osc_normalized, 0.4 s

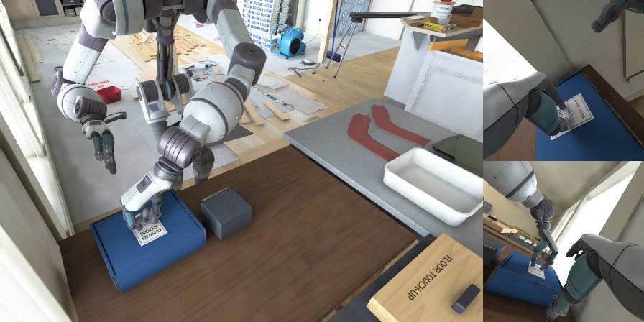R 493 -434 168, 69 -12 -72, 70 -13 70, 85, tips 21 -13 152, 22 129 153, 9 54 93. L 694 -411 95, -1 -1 -100, -4 100 -1, 11, tips 21 -36 153, 23 -80 155, 9 -54 93. Base. Camera 1277 -516 736, -64 47 -61, 58 82 3

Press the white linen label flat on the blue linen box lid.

[0.000, 0.000, 0.000, 0.000, 0.000, 0.000, -0.43, 0.000, 0.000, 0.000, 0.000, 0.000, 0.000, 0.000, 0.000, 0.000, -0.052, -0.004, 0.021, 0.000, 0.000, 0.000, 0.82, 0.000, 0.000, 0.000, -0.006, 0.003, -0.001, 0.000, 0.000, 0.000, 0.000, 0.000, 0.000]
